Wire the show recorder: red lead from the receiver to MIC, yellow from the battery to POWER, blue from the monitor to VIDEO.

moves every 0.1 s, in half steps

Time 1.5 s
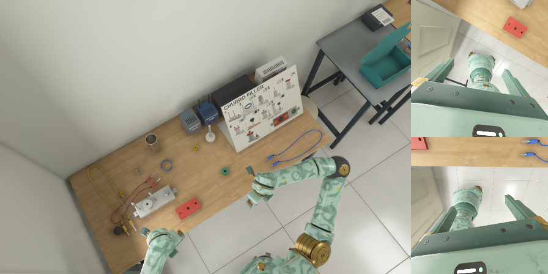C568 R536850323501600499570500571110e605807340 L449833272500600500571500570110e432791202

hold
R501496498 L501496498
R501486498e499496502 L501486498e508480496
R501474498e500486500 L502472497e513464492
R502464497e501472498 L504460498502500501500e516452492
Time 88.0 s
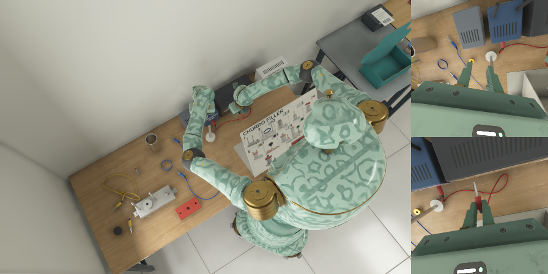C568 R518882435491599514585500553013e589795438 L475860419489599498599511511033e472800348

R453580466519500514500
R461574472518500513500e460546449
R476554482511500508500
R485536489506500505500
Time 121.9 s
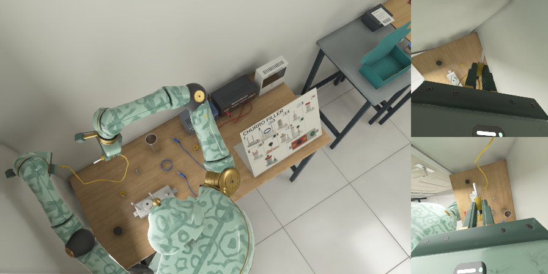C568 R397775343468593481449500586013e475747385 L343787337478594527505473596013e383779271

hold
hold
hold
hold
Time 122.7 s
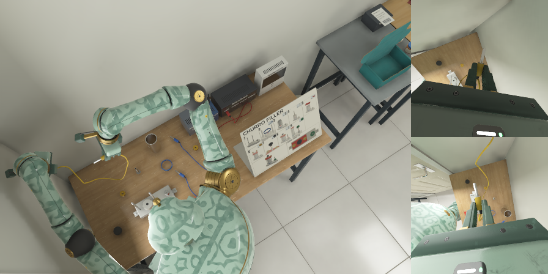C568 R397775343468593481449500586013e475747385 L343787337478594527505473596013e383779271

hold
hold
hold
hold
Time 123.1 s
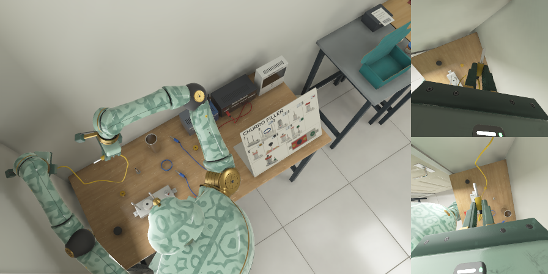C568 R397775343468593481449500586013e475747385 L343787337478594527505473596013e383779271

hold
hold
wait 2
B500499499
B498496498
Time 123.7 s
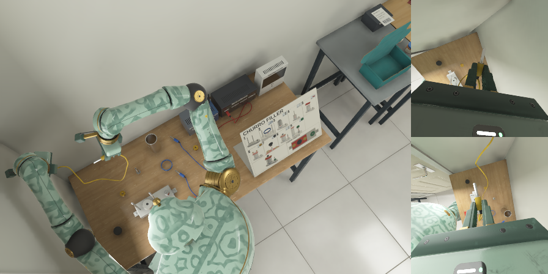C568 R397775343468593481449500586013e476747385 L343787337478594527505473596013e383779271

B496491496
B494486494
B492482491
B490478489
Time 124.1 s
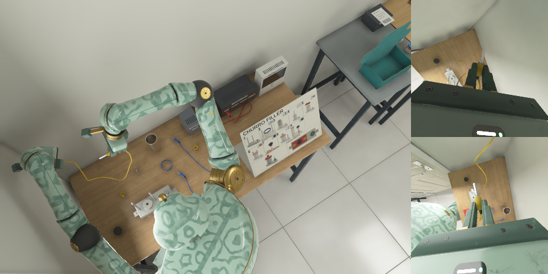C568 R403775348467593481450500587013e482747389 L349787343478594528507473596013e387779276

B488474487
B486469485
B485466483
B484463482
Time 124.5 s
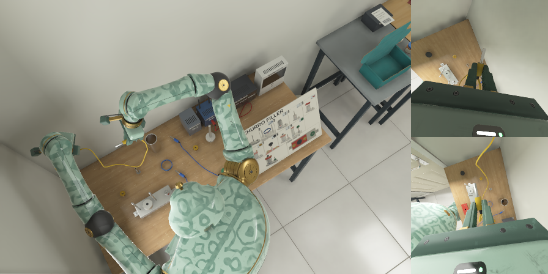C568 R417775359467593483454500589013e498747397 L363787357480594529511473596013e398779288

B482460481
B481459480
B480457478
B479455477
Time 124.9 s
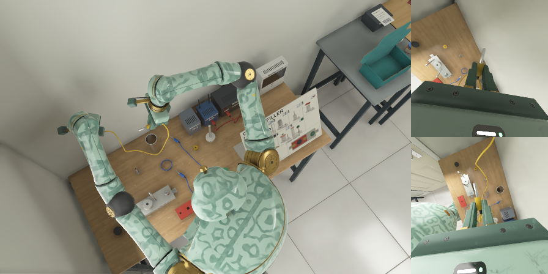C568 R438775374466593485459500591013e521747406 L384787374481594530517473595013e415779304

B479454478
B479454478
B479455478
B480456478
